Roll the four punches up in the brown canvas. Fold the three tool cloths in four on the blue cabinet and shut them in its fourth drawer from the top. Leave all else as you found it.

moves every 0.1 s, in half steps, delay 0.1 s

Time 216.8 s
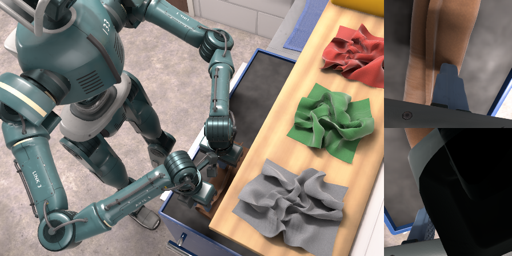C559 R479743333513599493586486451030e405699306 L492751363500600500413500550004e494704438

R530510531506500510500 L515490514
R530510531506500510500 L522494517500500500533
R530510531505500509500 L527496523
R528510532505500509500 L529496527500500500525
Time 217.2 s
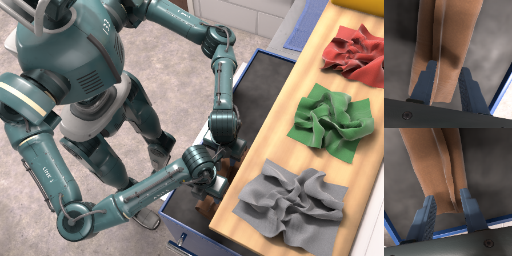C559 R486746340505600497587494450033e415700312 L496749367500600500413500550040e496703442

R522508526504500507500 L527498526
R516506519503500505500 L521498520
L510500510
R501500502
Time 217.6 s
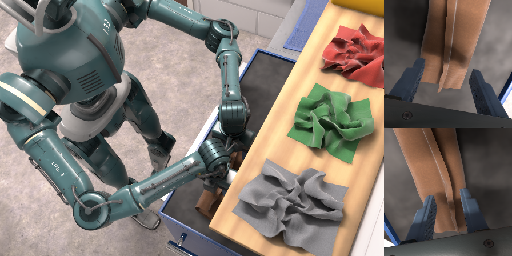C559 R490747345500600500587500450033e420700317 L501748372500600500413500550060e497703446

hold
hold
R501504497 L501502502500502500490
R500508496 L502504503500502500471
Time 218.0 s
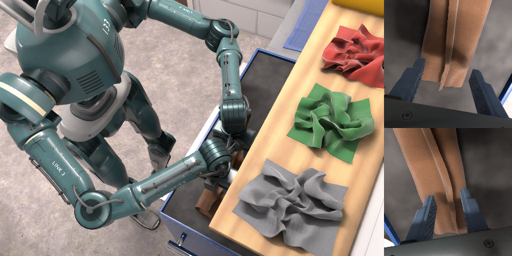C559 R490747345500600500587500450033e420700316 L501748372500600500413500550060e497703446

R498512492 L505508504
R499514491 L505512504500500500481
R499514494 L502516503
R498514497500502500500 L501516502
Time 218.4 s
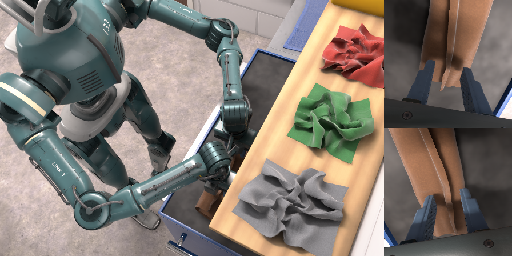C559 R490750343500600500587500450033e419701316 L502750373500600500414500550030e497704447

R498514497 L500512500
R499510498 L500510500
R500504500
hold
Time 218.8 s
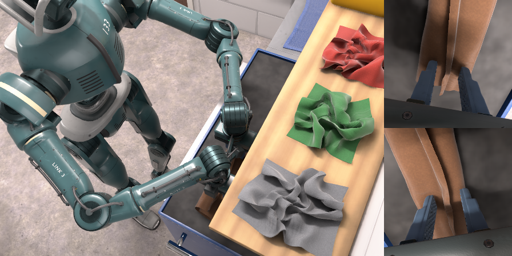C559 R490752343500600500586500450033e419702316 L502753373500600500414500550030e497705447

hold
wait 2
R500500500500500500493 L500500500500500500492
hold
R498500501
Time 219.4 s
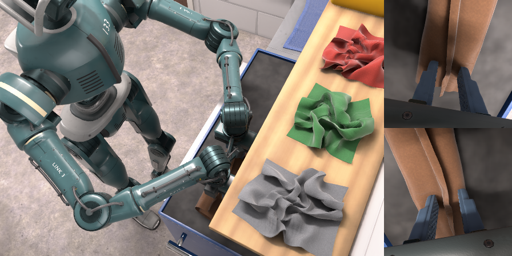C559 R490752343500600500586500450026e419702316 L502753373500600500414500550022e497705447

hold
R500500500500500500494 L498500501500500500497
R500500500
hold
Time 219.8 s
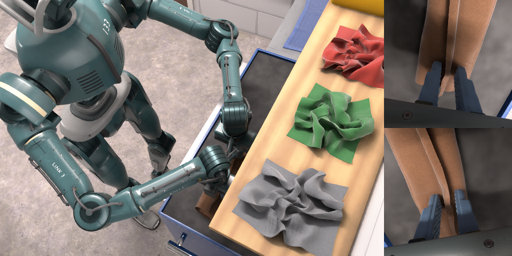C559 R490752343500600500586500450020e419702316 L502753373500600500414500550019e497705447

hold
R500500500500500500494 L500500500500500500495
hold
R498500501
hold
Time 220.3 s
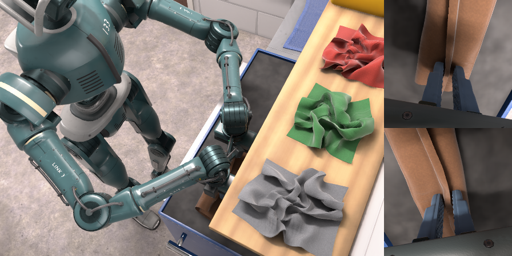C559 R489752343500600500586500450014e419703316 L502753373500600500414500550014e497705447

L498500501
R500500500500500500495 L498500501500500500495
hold
hold
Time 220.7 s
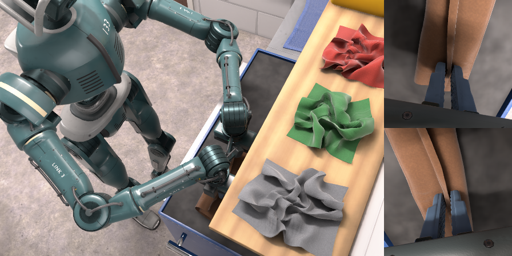C559 R489752343500600500586500450009e418703316 L502753373500600500414500550008e497705447

hold
R500500500500500500495 L500500500500500500495
hold
R498500501 L498500501
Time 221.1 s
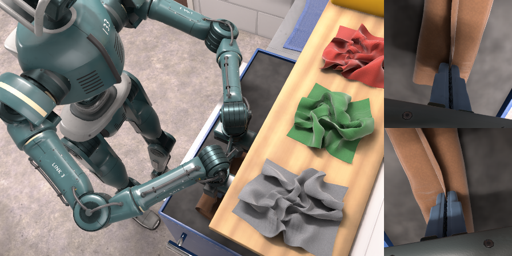C559 R489752343500600500586500450002e418703316 L502753373500600500414500550002e497706447

hold
hold
hold
hold
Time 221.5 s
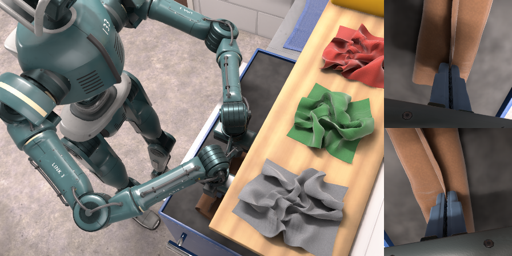C559 R489752343500600500586500450002e418703316 L501753373500600500414500550002e497706448

hold
hold
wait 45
R500494500498500497500 L500496500499500498500
R498488501496500493500 L498492501
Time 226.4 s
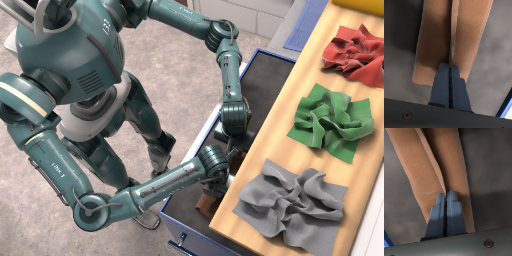C559 R489752343500600500586500450002e418703316 L501753373500600500414500550002e497706448

R497484502494500490500 L497488502498500497500
R493480504493498488500 L495486503497498495500
R491480505493498488500 L493486504497498495500
R491484505493500488500 L493488504497500495500
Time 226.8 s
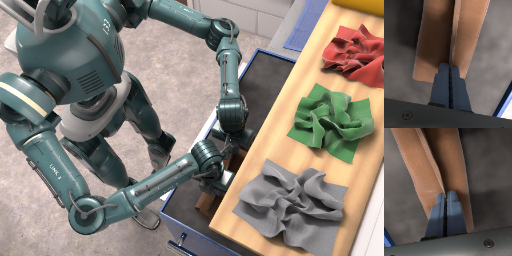C559 R488748344509599495586490451002e415702313 L501750374503600498413504550002e498705449

R490486506493500488500 L491490505
R486488508493500488500 L490490506498500497500
R484488509493500488500 L489492504498500497500
R483490510493500488500 L490494506498500497500
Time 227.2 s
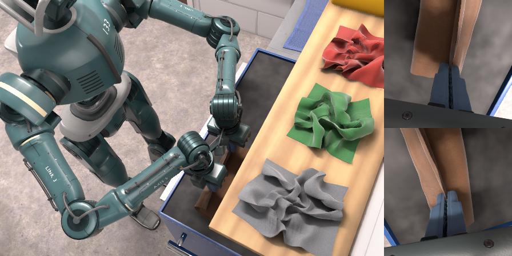C559 R485745345518598490585479451002e411702310 L498748375506600496413507550002e499705451

R483494510493500488500 L488494507498500497500
R483496510494500490500e485496490 L488496507498500497500
R483498510494500490500 L488500507
R483500510493500488500 L488502507498500497500
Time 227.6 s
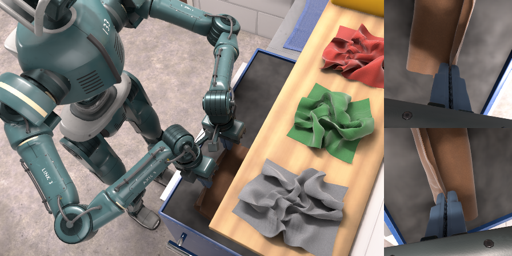C559 R481744348527595485582469453002e408701308 L496747376509599495414510550002e499705453

R483504510491500489500 L488504507
R483506510491500489500 L488506507498500497500
R484510509493500488500 L488506507
R484510509494500490500 L488506507499500498500
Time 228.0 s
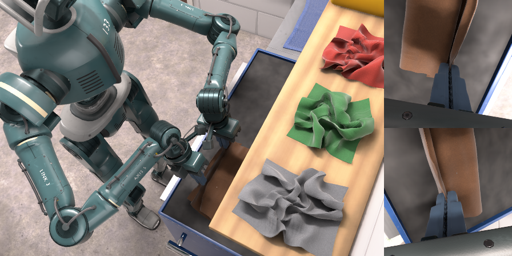C559 R477745350536591479579459455002e405703307 L493748378511599493414513549002e499707454

R484510509494500490500 L488508507498500497500
R486510508493500488500 L490508506498500497500
R486512508493500488500 L490510506
R488514507493500488500 L490510506499500498500
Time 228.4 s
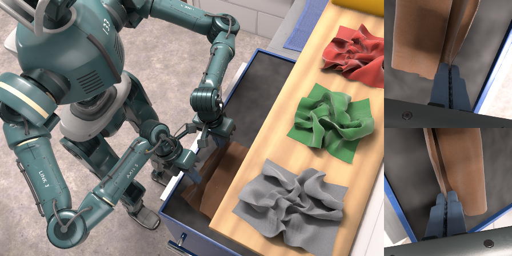C559 R474747352544586475575450457002e402706307 L491749379513599492414516549002e498708456

R488514507494500490500 L491512505
R489514509494500490500 L493512504
R490516506493500488500 L493514504
R490516506493500488500 L493516504499500498500
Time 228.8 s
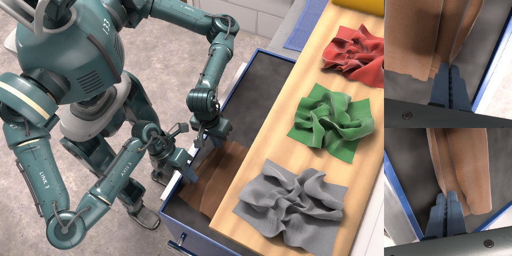C559 R472750353551581471570441460002e400709307 L489752380514599492414516549002e498710457

R491516505495500491500 L493514504
R495510503497500495500 L495508503
L498504501
R500502500
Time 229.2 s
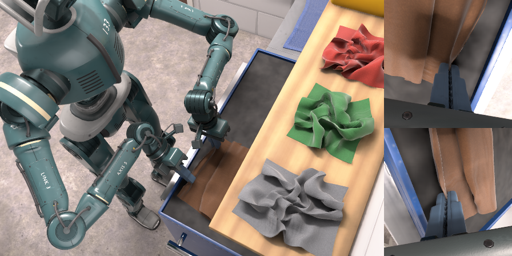C559 R470753354556577468566436462002e398711308 L487754381515599491414517549002e498711458

hold
hold
L500500500500500500506
L500498500
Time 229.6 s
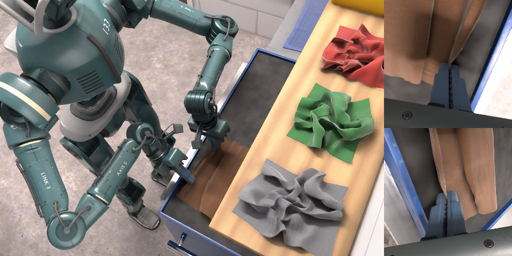C559 R470753354555577468567436462002e398711308 L487754381515599491414517549002e498711458

hold
hold
L498498501500500500511
L498494501
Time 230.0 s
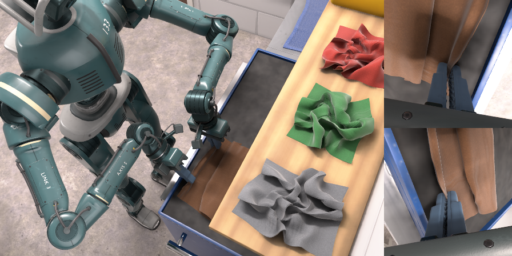C559 R470753354555577468567436462002e398711308 L487754381515599491414517549010e498711458

L500488500501500502510
L501476497502500503500
L500466493503500505511
L502470492504502507500
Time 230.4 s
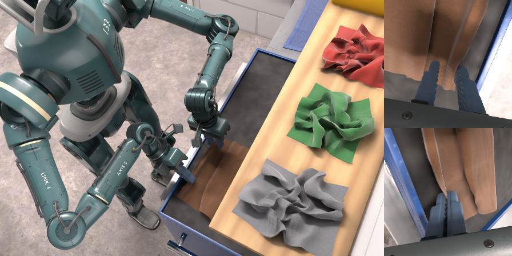C559 R470753354555577468567436462002e398711308 L487750381513599492414515549029e498709456

L506480487504500507517
L512490477504500507500
L518496467504500507521
L524498458504500507500
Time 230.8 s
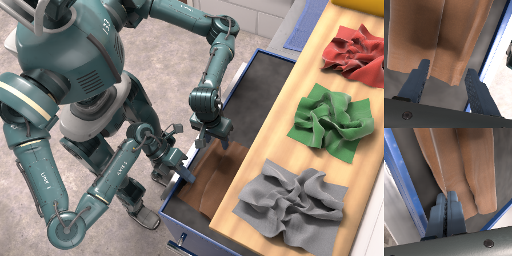C559 R470753354555577468567436462002e398711308 L489746377508600495414509550054e498706450

L528498453504500507521
L526498457504500507500
L521500465504500507510
L514508473
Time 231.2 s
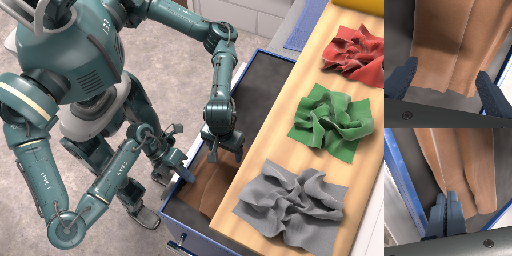C559 R470753354555577468567436462002e398711308 L495746367502600499413502550083e495703441

L509516483
L504526491500500500500
L502532496
L501528497
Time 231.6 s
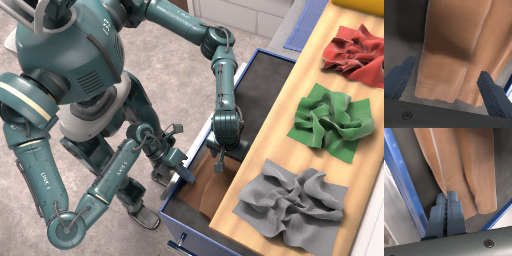C559 R470753354555577468567436462002e398711308 L497751364500600500413500550084e494704438

L501522497
L500516500
L500510500
hold
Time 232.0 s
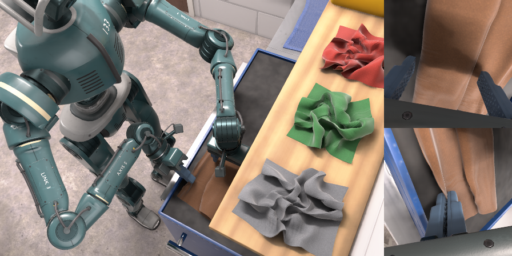C559 R470753354555577468567436462002e398711308 L497755363500600500413500550084e493706438

hold
hold
L500500500500500500495
L502502499500500500489
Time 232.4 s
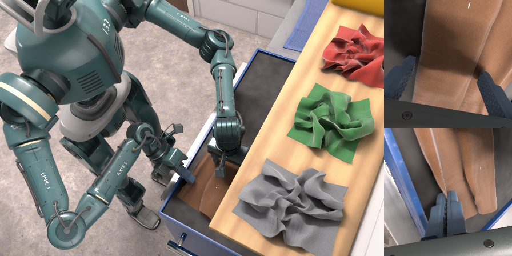C559 R470753354555577468567436462002e398711308 L497755363500600500413500550082e493706438

hold
L502500499500500500494
L503500498
L503500498500500500490
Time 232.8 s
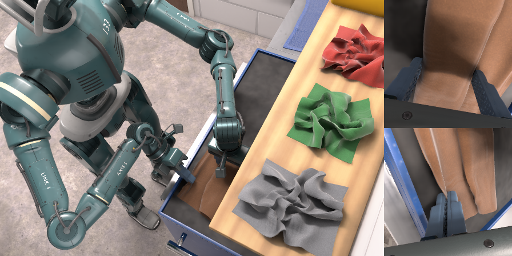C559 R470753354555577468567436462002e398711308 L497755363500600500413500550067e493706438

L503500498500500500490
L504500500500500500496
L506500499
L505500497500500500492
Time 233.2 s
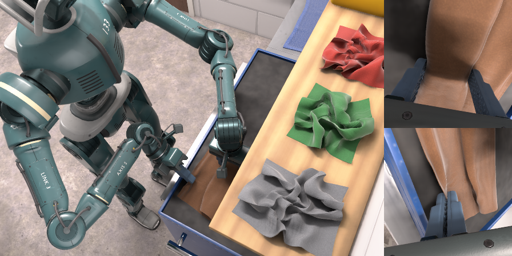C559 R470753354555577468567436462002e398711308 L498755363500600500413500550058e493706438

L503500498
R500500500 L503502498
L503502498500500500490
hold
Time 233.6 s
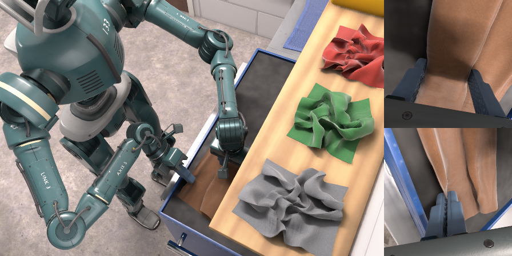C559 R470753354555577468567436462002e398711308 L499755362500600500414500550056e493705437

L502504499
hold
L501512502
hold
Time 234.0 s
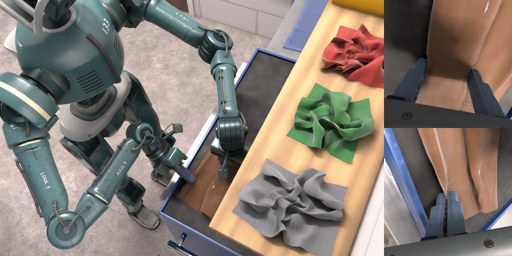C559 R470753354555577468567436462002e398711308 L499754362500600499414501550055e493705437

L501514502
hold
L502510499
hold
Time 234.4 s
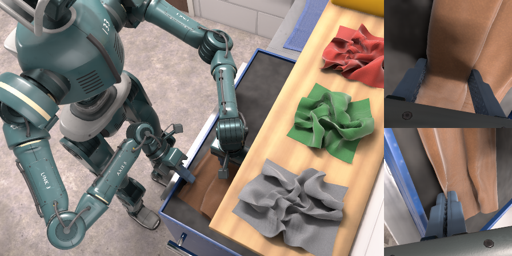C559 R470753354555577468567436462002e398711308 L499755362500600500414501550056e492705437

L501510502
hold
hold
hold
